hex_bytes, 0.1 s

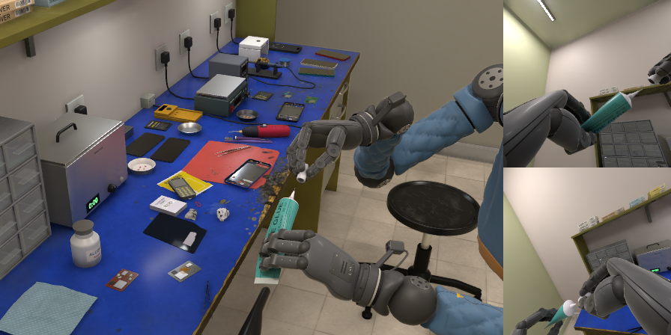R 111 489 892, -39 43 -82, -92 -18 35, 1, tips 17 38 124, 24 55 126, 6 56 125, -13 48 121. L 54 567 756, -80 35 48, 52 81 27, 9, tips 17 -33 124, 25 -60 125, 6 -57 124, -13 -53 121. Camera 1616, 2 48 88, 100 -3 0

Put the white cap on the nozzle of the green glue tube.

8008008007EC8196DBFFF800800800800800800800800800800800800800800800800800800FFF800800800800800800800800800800800800
